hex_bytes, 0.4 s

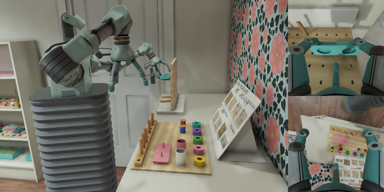R -84 179 850, 0 100 0, 49 0 87, 142, tips 0 -82 147, 71 41 147, -71 41 147. L 134 305 1752, 50 86 -10, -25 26 93, 100, tips 0 58 146, 50 -29 147, -50 -29 147. Base. Camera 530, -1 26 96, 100 5 0

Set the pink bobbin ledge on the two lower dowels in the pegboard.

8048037FD8008008000008008008008008008008008008007727BD8298BD6AC8014AB800800800800800800800800800800800800
